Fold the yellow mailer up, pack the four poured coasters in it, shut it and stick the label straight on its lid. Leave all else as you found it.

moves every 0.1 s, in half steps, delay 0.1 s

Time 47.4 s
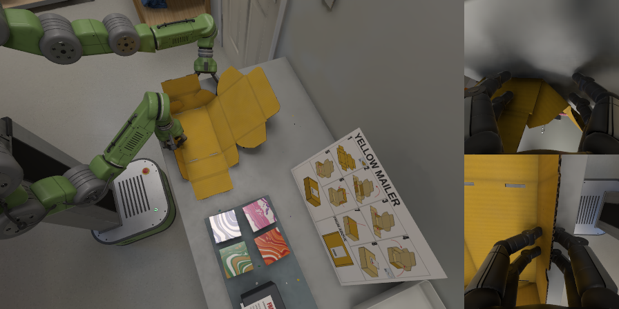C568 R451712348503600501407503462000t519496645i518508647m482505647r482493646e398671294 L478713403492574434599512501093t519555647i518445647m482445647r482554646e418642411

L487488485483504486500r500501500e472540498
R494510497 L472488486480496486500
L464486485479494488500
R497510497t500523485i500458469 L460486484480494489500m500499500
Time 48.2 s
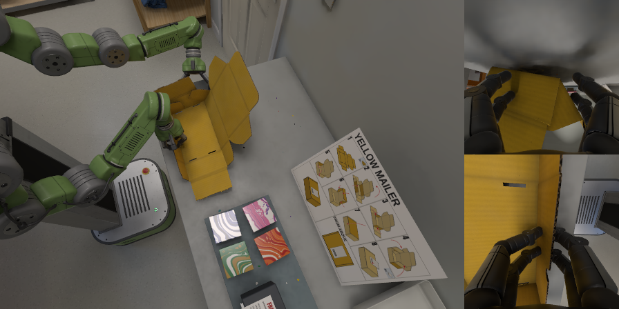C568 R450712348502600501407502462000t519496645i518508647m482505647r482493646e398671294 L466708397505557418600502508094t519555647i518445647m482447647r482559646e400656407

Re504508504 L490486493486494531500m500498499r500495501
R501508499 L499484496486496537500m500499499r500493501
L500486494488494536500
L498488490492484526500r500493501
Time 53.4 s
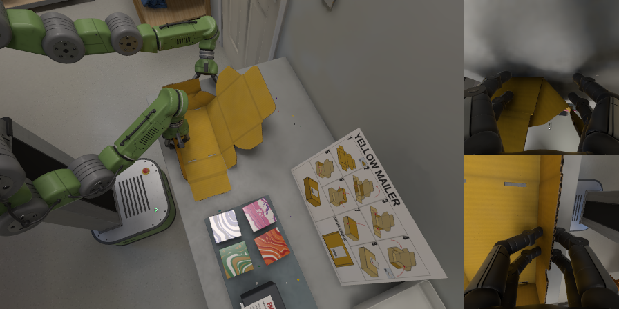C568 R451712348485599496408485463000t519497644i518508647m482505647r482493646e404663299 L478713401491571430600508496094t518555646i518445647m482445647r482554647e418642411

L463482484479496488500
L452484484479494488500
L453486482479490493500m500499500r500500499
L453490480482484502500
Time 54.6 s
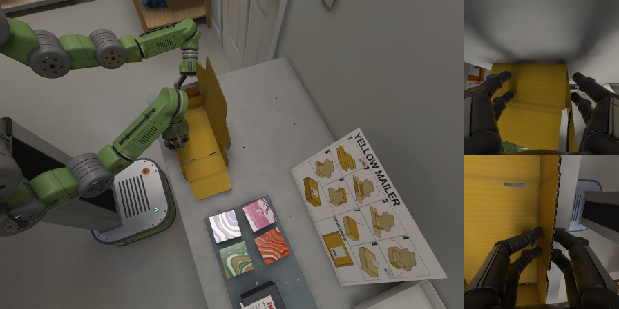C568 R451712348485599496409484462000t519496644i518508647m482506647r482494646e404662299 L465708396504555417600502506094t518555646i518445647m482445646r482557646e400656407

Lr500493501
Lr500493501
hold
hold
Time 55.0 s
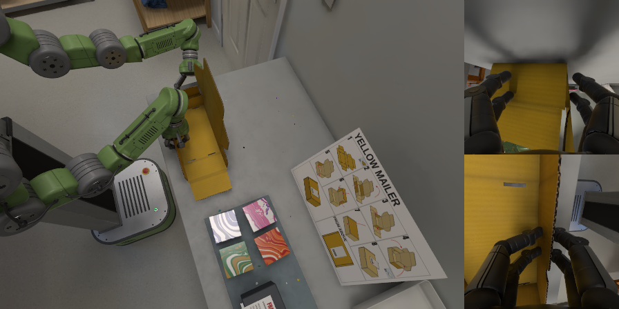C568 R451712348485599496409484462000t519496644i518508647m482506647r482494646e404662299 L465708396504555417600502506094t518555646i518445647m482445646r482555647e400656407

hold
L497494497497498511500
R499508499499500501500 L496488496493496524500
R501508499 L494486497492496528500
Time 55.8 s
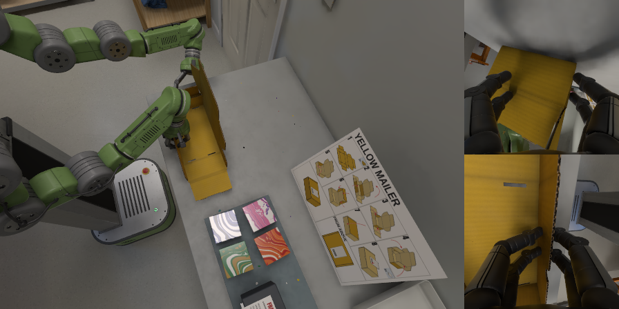C568 R451712348482598495409482462000t519496644i518508647m482506647r482494646e406660300 L464704395495547412595529510095t518556646i518445647m482444646r482554647e406649410

Re506488506 L494494486500476511500e463512481
R499506499499500501500 L493498485507476501500t500497501m500502500
L494502486514480491500r500497500
L496506487520488486500t501496501
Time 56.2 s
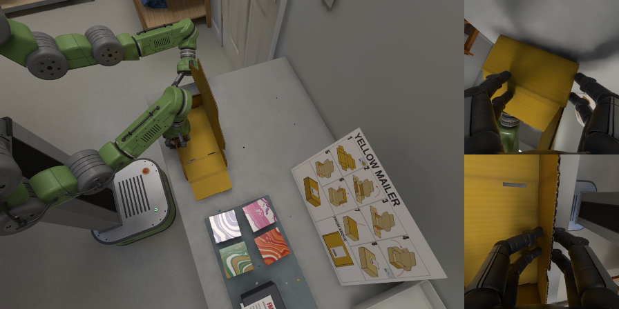C568 R451712348481598494410480462000t519496644i518508647m482506647r482494646e406659300 L464704393508551415592530527095t518556647i518445647m482444646r482553647e396654405

L496510490520494483500m500502501r500498500
L497514492521498478500m500502501r500498500
L494516492521498478500t500501500
L494514492514500486500
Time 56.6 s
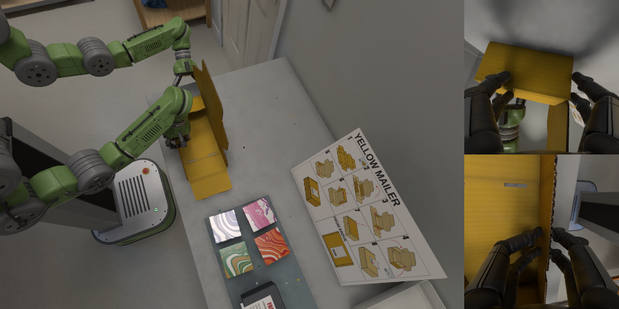C568 R451711348481598494410480462000t519496644i518508647m482506647r482494646e406659300 L464704393518561423593514533094t519554647i518444646m482445646r482554646e389659400

L494516492507500493500r500498500
hold
Li500502500
hold
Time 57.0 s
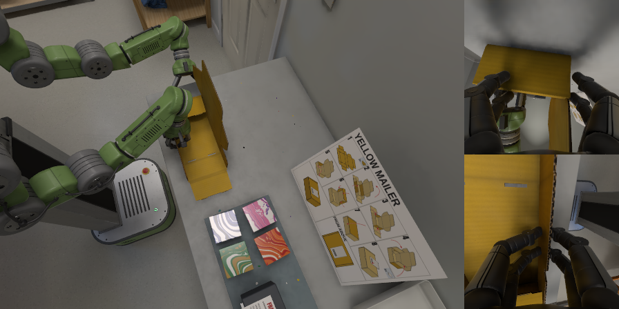C568 R451712348481598494410480462000t519496644i518508647m482506647r482494646e407659301 L464704393518561423594513533095t519555647i518443646m482445646r482554646e388659399

Rt500517491i500468480m500468479r500530483 Li500503500m500501501r500498501
Rt500505498i500490496m500490496r500510497
Rt500499500i500501500m500501500r500499500 Li500503501r500498501
Rt500499500i500501500 Li500503501
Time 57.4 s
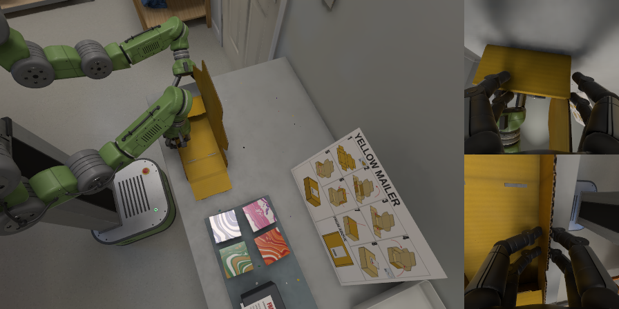C568 R451711348481598494409480462000t519495645i518509648m482507647r482493647e406659301 L464705393519561423594513533095t519555647i518444646m482445646r482554647e388660399

Rt500498499i500501499m500501499r500499499 Lr500499500
Rt500498499i500501499m500501499r500499499 Li500504501
Rt500493501i500507500m500508500r500494500 Lm500501501
Rt500490502i500507500m500508500r500492500
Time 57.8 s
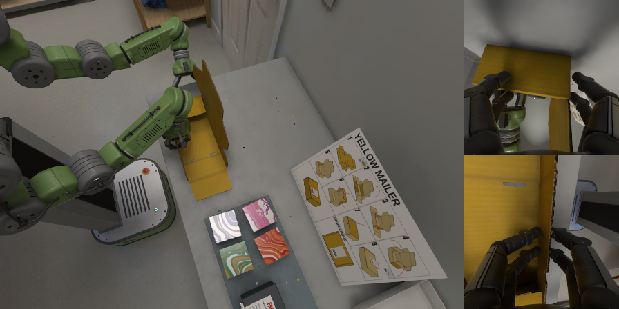C568 R451712348481598494410480462005t519491644i518512647m482510647r482489646e406659300 L464705393519561423594513533095t519555647i518444646m482445646r482555647e388660399

Rt500492502i500505500
Rt500498501i500501500r500497501 Li500504501m500500501
R501490499
R501456499r500501500e501496501 Li500505501e489502492
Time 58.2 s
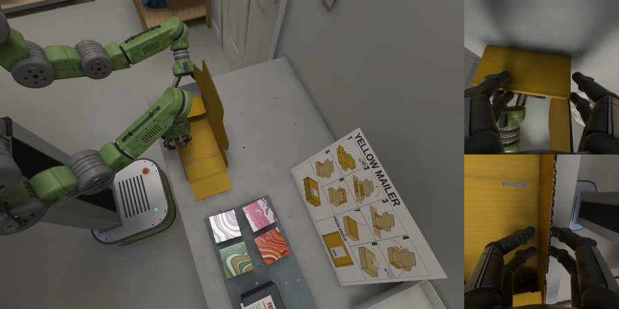C568 R451712348481598494410480462016t519484646i518516647m482516647r482483647e406659300 L464705393518561423594513533095t519555647i518444646m482445647r482555647e388660399

R500424503501500499500
R505422527504502496500
R509436554508504491500t500499500i500499499
R515456576510504487500 Lm500499500
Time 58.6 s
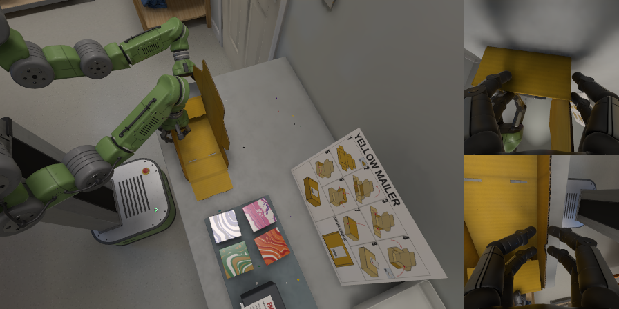C568 R452697354485599498408485463016t519485646i518516647m482516647r482484646e408653303 L464705392519562424594512533093t519555647i518446647m482446647r482556647e388659399

R517474586512506484500 L496508496
R517480589515506484500 Lm500498500r500497500
R514484580515506484500
R509506548514504491500
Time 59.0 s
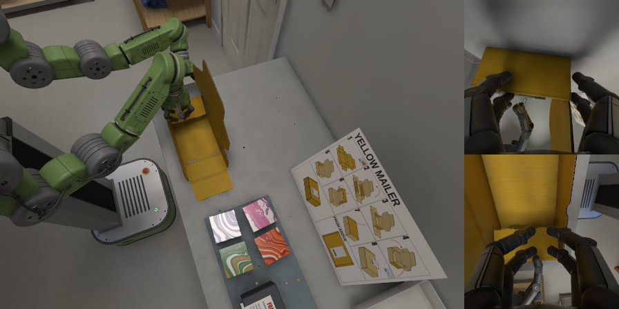C568 R456693372495600506406498466016t519484646i518516646m482516647r482484646e412655312 L464705393519562424594512533093t519555647i518446647m482446647r482555646e387659398

R503528514514502500500 Li500503501
R500538497516500504500
R500540492514500503500
R500540492513500504500
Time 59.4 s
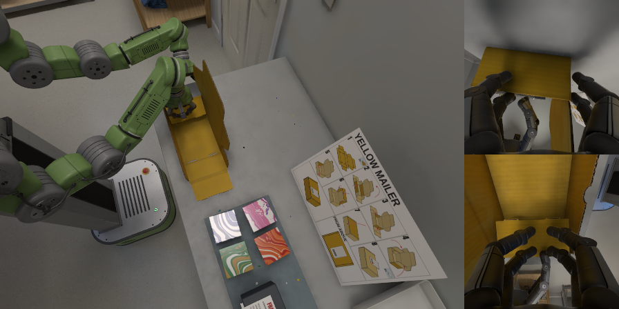C568 R457700375494599516406500467016t519484646i518516646m482516647r482484646e411661310 L464705393519562424594512533093t519555647i518446647m482446647r482555646e387659398

R500540492513500504500 Li500502500m500498499
R500538494513500504500
R500540494513500504500 L496504496500500497500m500497499
R499538499513500504500 L496502499490500502500
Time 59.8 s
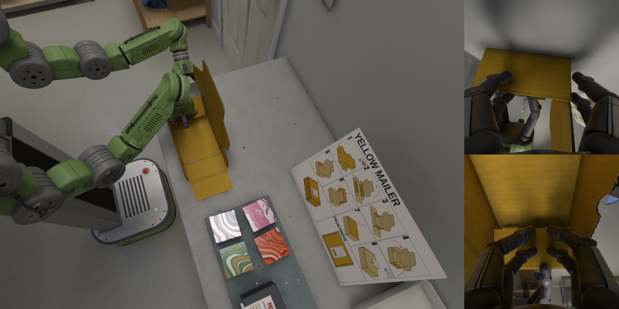C568 R457707374491596525406500466016t519484646i518516646m482515646r482485646e410666305 L464706392519562424594511533093t519555647i518446647m482446647r482556646e387659398

R497532503513500504500r500499501 L497502500479500505500r500496501
R496528504513500504500 L499498501475498506500i500500501
R494522506513500504500m500501501 L499496501476498507500
R492512509513502504500 L499496501486498503500m500501500
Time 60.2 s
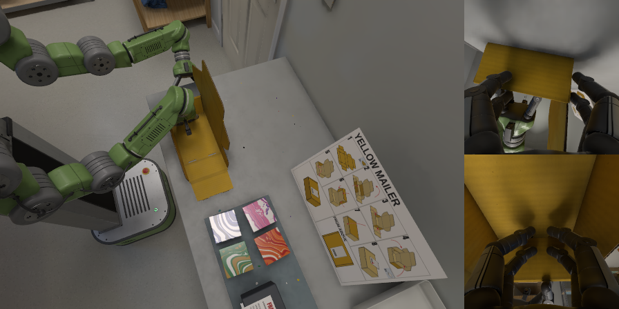C568 R457713375487593534406500466016t519484646i518516646m482516646r482484647e408669303 L463706393517549415593521530093t519555647i518446647m482443646r482554647e391657403

R489500511511502503500
R489494517 L499498496i500500499
R489492523 Lr500500499
R489490526m500502501 Li500502500m500501500r500501499
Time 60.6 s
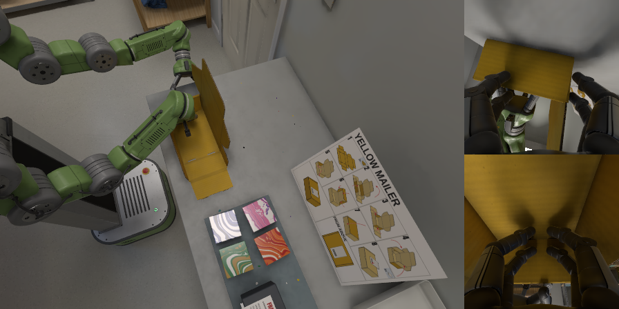C568 R455713378487592538406500467016t519484646i518516646m482515646r482484647e408670302 L463705394516548414593522529096t519555647i518443646m482444646r482553647e392657404

R489490526 Lr500502499
R493492518 Lr500502500
R496496507m500501501 Li500505502
R497504503
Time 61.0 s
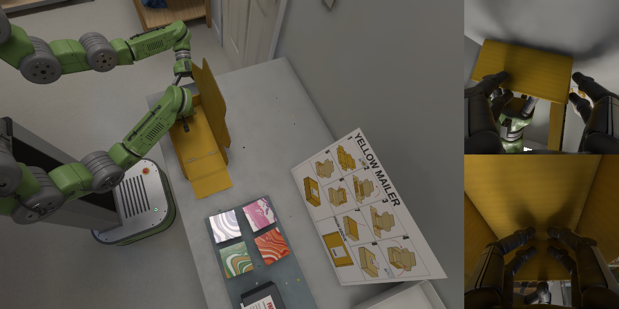C568 R454712380487592538406500466016t519484646i518516646m482516647r482484647e408669303 L463705394516548414593522529097t519555647i518442645m482445646r482555646e392656404

R497510503 Li500506502
L501500490500496500500i500505502
R499502501500500500500 L501498493
R503492489496500499500 L501498499499498501500
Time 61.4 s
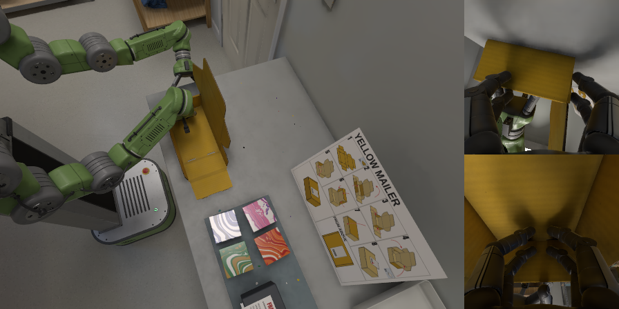C568 R454714380486591538406500466016t519484646i518516646m482515646r482484647e408670303 L463705394515548414593522529093t519555647i518446647m482445646r482555646e392656404

R507480476491500497500m500503501 L500500506499500499500
R511460483483500495500 L495502517503500494500
R514444497476500490500m500500499 L489504528504500490500i500498499
R514436505472500489500 L485504533505500489500
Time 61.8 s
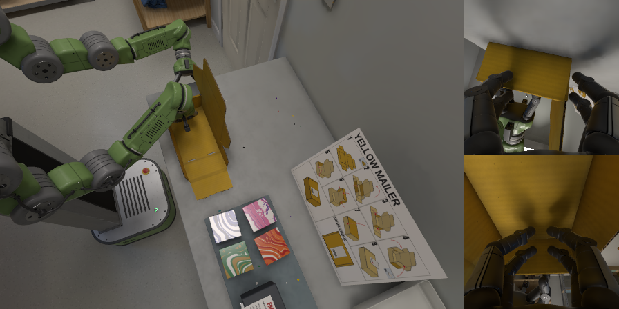C568 R457706377490595528406500466016t519484646i518516646m482517647r482484647e410666306 L462706397517548414594518528091t519555647i518448648m482445646r482555646e392656406

R511438511469500489500m500499500 L486504534505502489500
R505452527469500489500 L486504534505502489500
R499472538470500491500 L488504530504502490500i500499500
R498494528482500493500 L492502517
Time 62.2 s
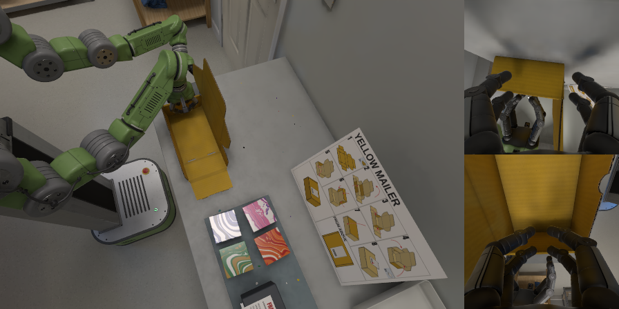C568 R459697382497600506406500466016t519484646i518516646m482516647r482484647e415655319 L460707405519549415596510528093t519555647i518446647m482445646r482555646e391657409

R497512509
R499522496 L499498496501500499500
R500520494
R499520496
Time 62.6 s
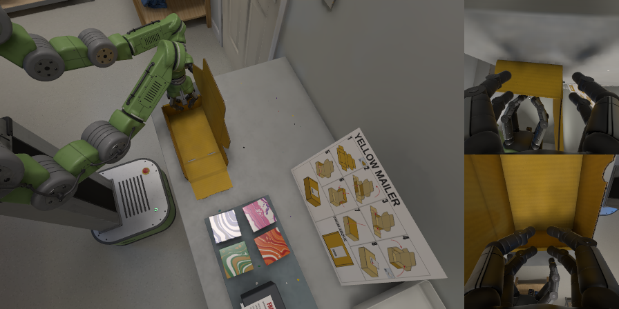C568 R459699384499600505406501466016t519484646i518516646m482516646r482484646e415655321 L459707405520550415596508527094t519555647i518445647m482445646r482555646e391657409

hold
hold
R498508493 L496500501
R493472482m500499501 L477500506
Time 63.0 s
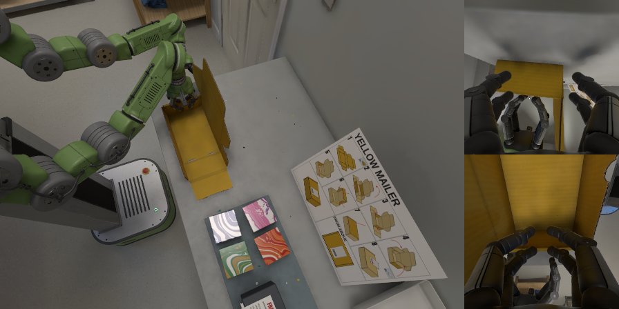C568 R459699384499600505406500466016t519484646i518516646m482516646r482484646e415656320 L459707405520549415596508527094t519555647i518445647m482445646r482555646e391657409

R494438463500500500500 L458498509
R507440429507500501500 L445494505
R521472398510500504500 L443490498
R529492384511500505500 L449486489504500501500
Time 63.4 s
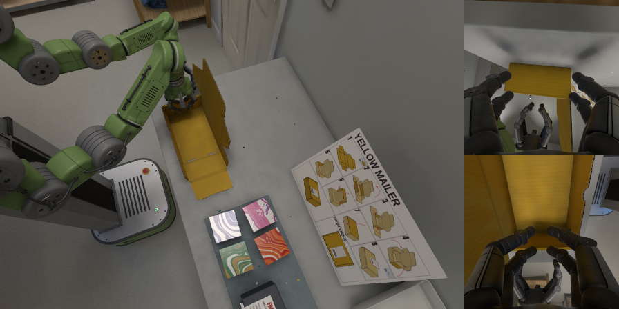C568 R460690371498600509406501466016t519484646i518516646m482516647r482484647e413654311 L449707407521550416596508528094t519555647i518445647m482445646r482555646e383658406

R534498382511500505500 L459482485510500501500
R536500385511500505500 L474478486516500501500
R536502388516500507500 L486476489520498503500
R539506388520500508500 L491476492520498503500
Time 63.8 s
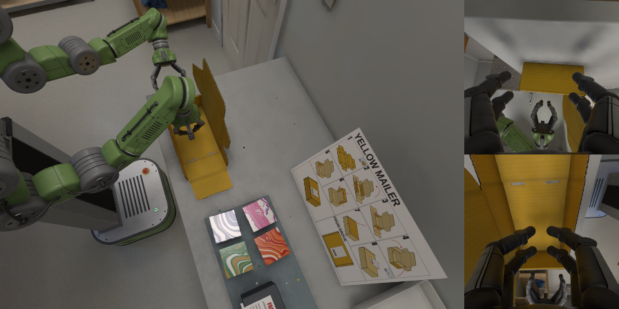C568 R468690347494598519406500467016t519484646i518516646m482516647r482484647e410656298 L443703405521559422595506530094t519555647i518445647m482445646r482555646e376657399

R542510388524500510500 L493476493520498503500
R544512389526500508500 L496476493521500501500
R545514390526500508500 L498478493521500501500
R545512390526500511500 L497478494521498501500
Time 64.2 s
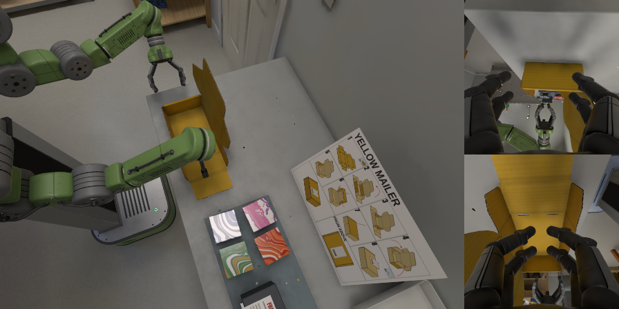C568 R477692324487592537406500466016t519484646i518516646m482516647r482484647e412657288 L442698404521571433595502532094t519555647i518445647m482445646r482555646e372656394

R541510400524500510500 L497478494520498503500
R523504439
R505502480503500500500 L497496497503500500500
hold
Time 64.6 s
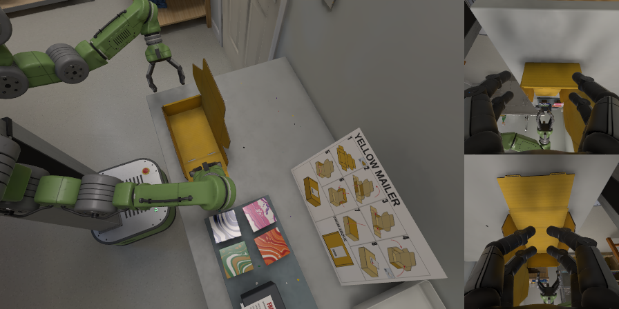C568 R483693311483586548406500466016t519484646i518516646m482516647r482484647e418654283 L442696403521577440594500533094t519555647i518445647m482445646r482555646e371656391

hold
hold
hold
R499498501
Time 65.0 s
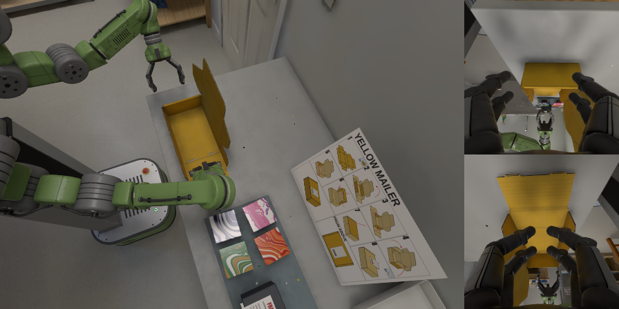C568 R483693311483587547406500466016t519484646i518516646m482516647r482484647e418655283 L442696403522577439594500533094t519555647i518445647m482445646r482555646e370656391

hold
hold
R499502499i500501500m500501500 L497498494m500502500r500499500
R506514491509500503500t500494500i500506500m500506500r500494500 L499492458497498503500t500494499i500506500m500508500r500493500
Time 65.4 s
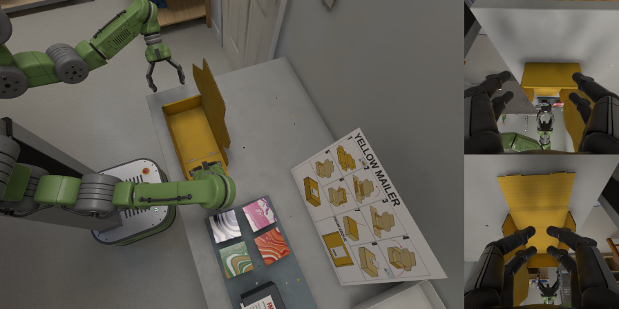C568 R483693312483587547406500466016t519484646i518516646m482516647r482484647e418655284 L442696403522577439594500533094t519555647i518445647m482445646r482555646e370656391

R511526483517498505500t500488500i500512500m500512500r500488500e521502487 L502488418493496507500t500489499i500511500m500513500r500488500
R515534479518498507500t500484500i500516500m500516500r500484500e527498484 L503488397495496511500t500490500i500512500m500513501r500487501
R518534481517498505500t500487500i500514500m500514500r500486500e529498484 L505488394499498513500t500493500i500512500m500513500r500487500
R522532488514500505500e532502487 L507496392506500514500t500496500i500512500m500511500r500488500
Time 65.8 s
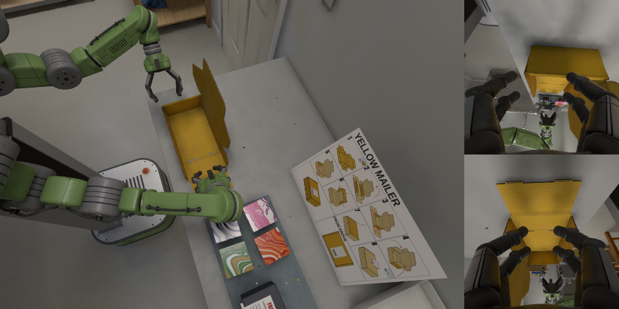C568 R486700308478579557406499465047t519468647i518531647m482531647r482469647e423654281 L443693384518577438593507536070t519544647i518458647m482460647r482541647e366656384

R525528497511502505500 L507504395514502517500t500496500i500505500m500505500r500495500
R528526505509504506500 L507512407526504517500t500494500i500505500m500504500r500496500
R531522508507506504500 L504520421538504515500i500503500m500502500
R530522509506506503500 L502532446548506513500t500495500i500503500
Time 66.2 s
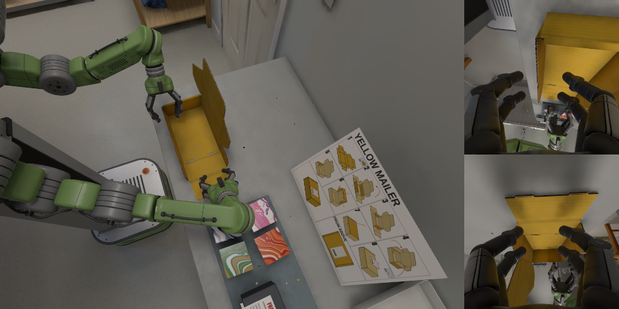C568 R492706309475573563406497467054t519465647i518535647m482535647r482465647e431655279 L444696364506589454593512536056t519537647i518465647m482466646r482534647e366657379

R531520511506506503500 L500540472554508510500i500504499m500504499r500496499
R531520511504506504500 L498548487557506513500t500489498i500516497m500516497r500483497
R528518511503506503500 L498550493553502515500t500497500i500504500m500503500r500497500
R517512508501504501500 L499532496534500511500t500501500i500496501m500495501r500505501
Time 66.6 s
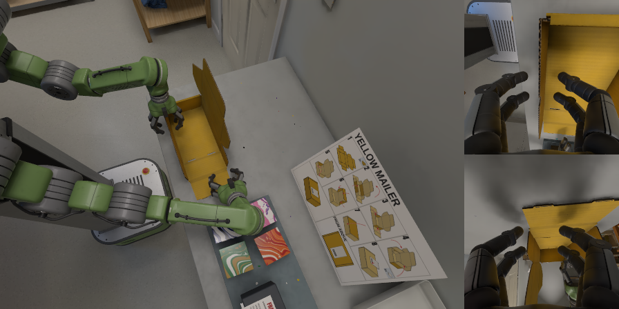C568 R499710311475570567405495470054t519465647i518535646m482535647r482465647e439655278 L444707361495600492593508536038t519529646i518475645m482476645r482524645e372658375

hold
hold
hold
hold
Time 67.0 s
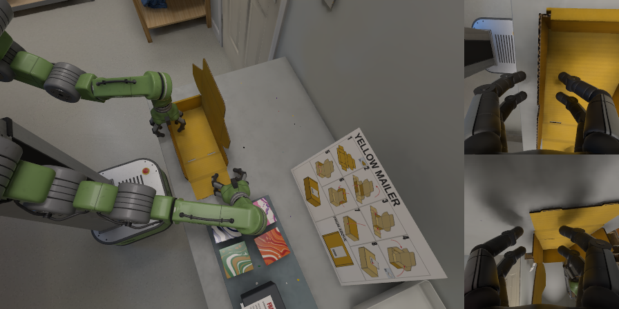C568 R500711312476570567405495470054t519465647i518535646m482535647r482465647e439655278 L444708361493600498593507536049t519533646i518468647m482467646r482533647e373657374

hold
L500500503
L499500504
hold
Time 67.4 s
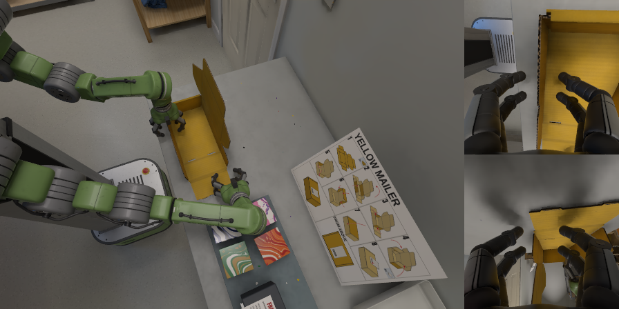C568 R500711311476570567405495471054t519465647i518535646m482535647r482465647e439655278 L444708361493600497593507536050t519533646i518467647m482467646r482533647e373658374

hold
R497498500
hold
L499502501t500495500i500506500m500505500r500494500
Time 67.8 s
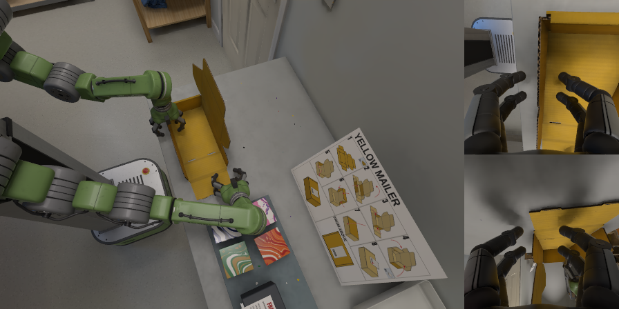C568 R500711311476570567405495471054t519465647i518535646m482535647r482465647e439655278 L444708361493600497593507536050t519533646i518467647m482467646r482533647e373658374

R497498503500502500500 L497506503t500490500i500511500m500511500r500489500
L497508503500502500500t500489500i500512500m500512500r500488500
R497498503500502500500 L497508503t500489500i500512500m500512500r500488500
R497498503 L497508503t500498500i500504499m500504499r500496499
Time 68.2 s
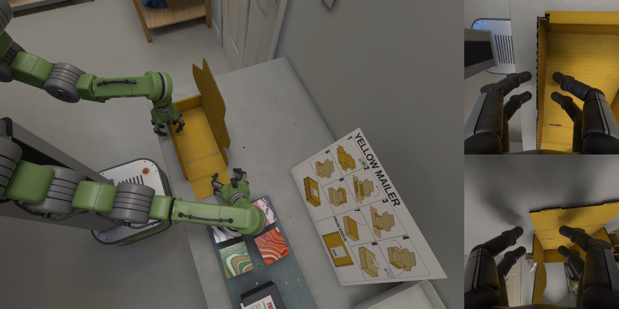C568 R500711312476570568404495472054t519465647i518535646m482535647r482465647e439656278 L444710362493600498593507535025t519521646i518480647m482479646r482521647e373658374

R496498504500502503500 L497508503t500489496i500518493m500517494r500482493
L497506503t500497500i500504500m500503500r500496500
Lt500498501m500501502
Lt500503501i500497502m500497502r500504502
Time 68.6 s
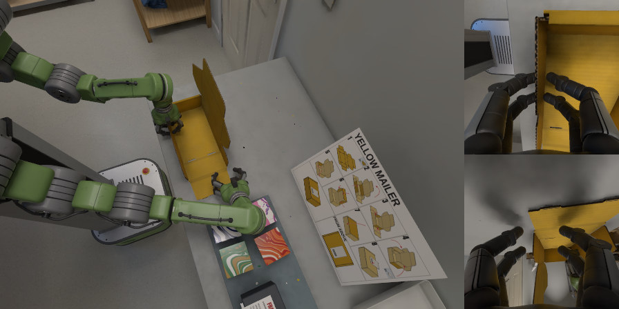C568 R500711312476569568404494473054t519465647i518535646m482535647r482465647e439656278 L444711362493600498593507535012t519515646i518488646m482486646r482513645e373659374

R497498500 Lt500489496i500516493m500516493r500484493
Lt500499501i500499501m500500501r500501501
Lt500497499i500505498m500506498r500494498
Lt500504502i500492503m500493503r500506503
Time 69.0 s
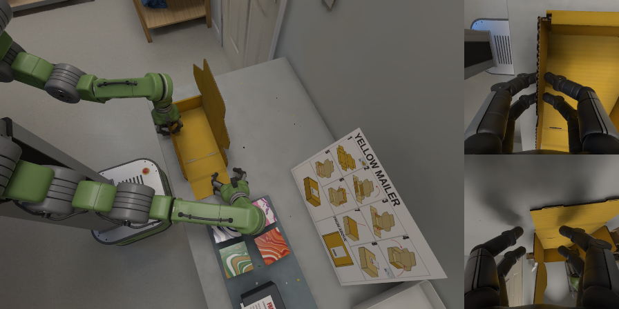C568 R500711312476569568404494473054t519465647i518535646m482535647r482465647e439656278 L444711362493600498593507535005t519512645i518491645m482491645r482510645e372659374

Li500494502r500505502
R496496501 Lr500506502
Lr500502501
hold
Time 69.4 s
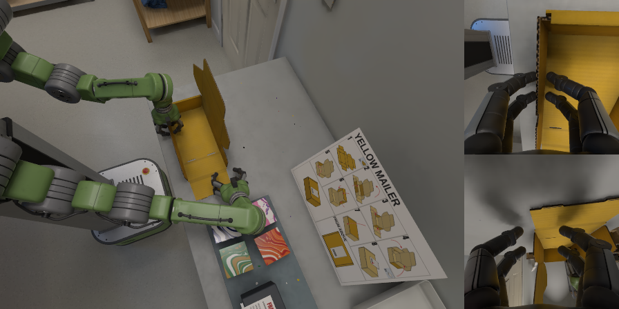C568 R500710312476569568404494472054t519465647i518535646m482535647r482465647e439656278 L444711362493600498593507535013t519514646i518486647m482485647r482515647e373659374

hold
Lt500496501i500505500m500505500r500494500
Lt500496500
Lt500495500i500505500m500505500r500494499
Lt500494500i500506500m500506500r500494500
Li500505500m500505500r500494500
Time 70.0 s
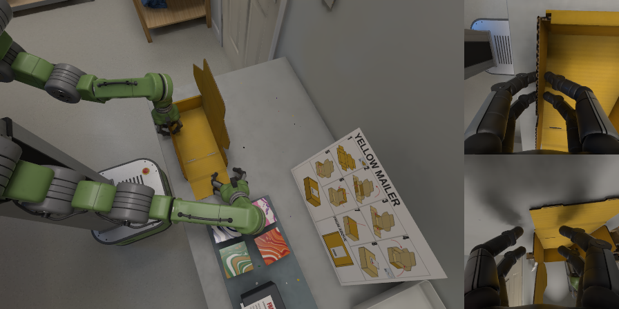C568 R500710312476569568404494472054t519465647i518535646m482535647r482465647e439656278 L444711362493600498593507535003t519509647i518491647m482490647r482509647e373659374

Lt500499499i500502499m500502499r500498499
Lt500489493i500517490m500517490r500483490
Lt499478486i500531479m500532479r500469479
Lt499472482i500538471m500539471r500461470
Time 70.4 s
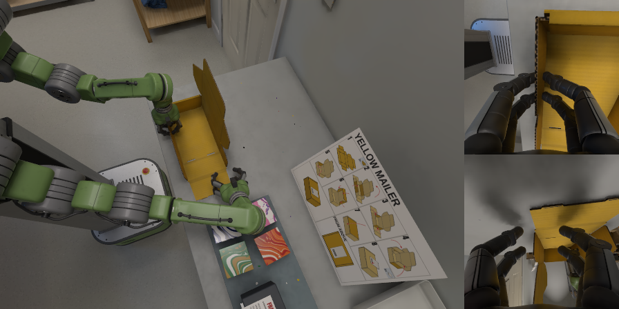C568 R500710312476569568404494473054t519465647i518535646m482535647r482465647e439656278 L444711362493600498593507535000t519507645i518493646m482493646r482506646e372659374

Li500538472m500538472r500462472
Lt500474484r500463473
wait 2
R493498518 L495498520
R488498536 L491498538
R484498546 L488498547
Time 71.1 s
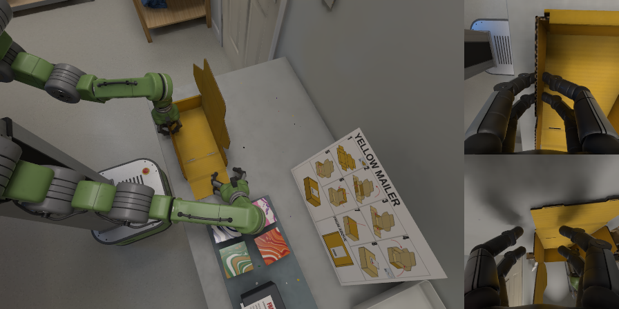C568 R499711314476569568404494472054t519465647i518535646m482535647r482465647e437656280 L444711364493600498593507535000t518506645i518494646m482493646r482506645e371659375

R485498547 L488498547
R485498544 L488498547
R486498540501502499500 L488500541
R492498526 L490504524
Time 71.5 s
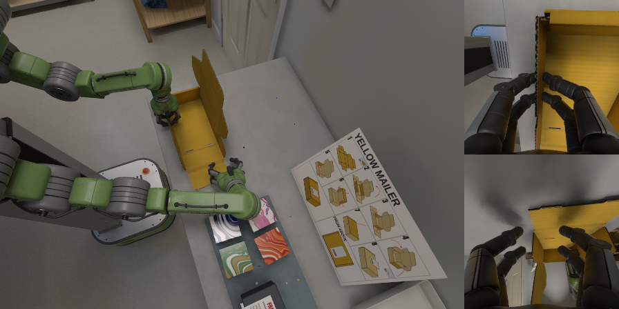C568 R496710324476570568404494473054t519465647i518535646m482535647r482465647e434658283 L441711374493600497593507535000t518506645i518494646m482493646r482506645e369660377

R494500509500500500500 L490510507
L494510500
L496506499
hold
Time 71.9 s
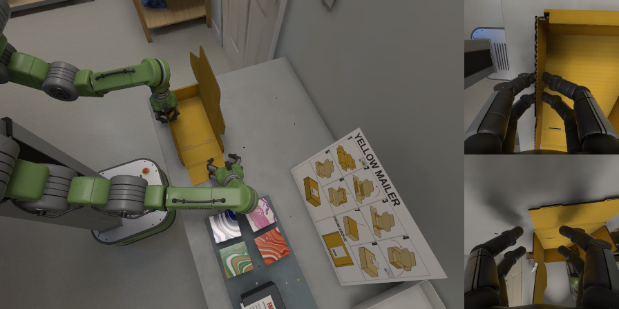C568 R496711326477570568404494473054t519465647i518535646m482535647r482465647e434659284 L441712376494600498593507535000t519506645i518494646m482493646r482505645e368660377

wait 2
R488498527
R478498554
R473498565 L496506499500500500500
R471496561
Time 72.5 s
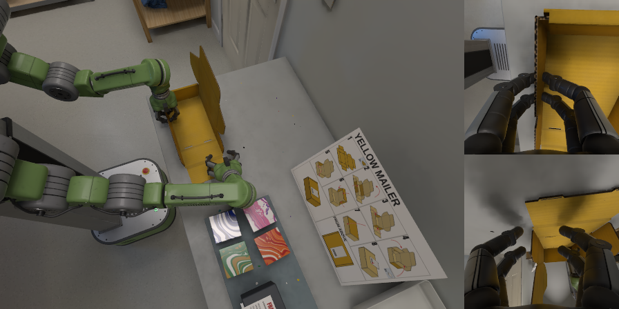C568 R493710333477570568404494473054t519465647i518535646m482535647r482465647e430660287 L441712376494600498593507535000t519506645i518494646m482493646r482505645e368661377

R458496537
R444494512
R436492508
R435494518500502500500r500502499
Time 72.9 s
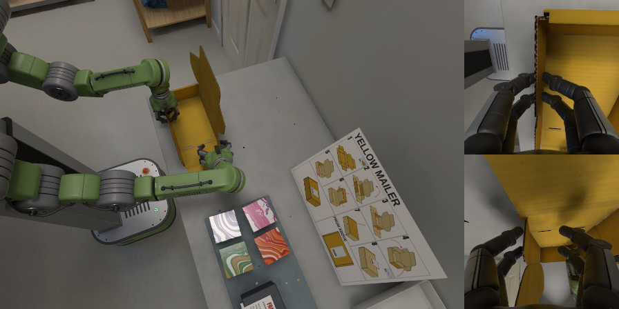C568 R484710340477570568404495474054t519465647i518535646m482535647r482463647e420663288 L441712376494600498593506535000t519506645i518493646m482493646r482505645e368661377

R444496535500504500500r500503499
R457498550501508501500r500504499
R474500561501514501500r500505499
R488500561503518500500r500504500
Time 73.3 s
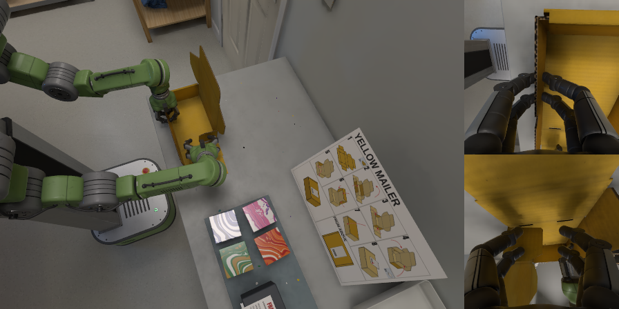C568 R474709348481570569402494479054t519465647i518535646m482535647r482464646e409666289 L441712376494600498593506535000t519506645i518493646m482493646r482505645e368661377

R495500540501514499500
R500500508500504500500
R508498460500488500500r500499501
R519498421500478500500r500498501
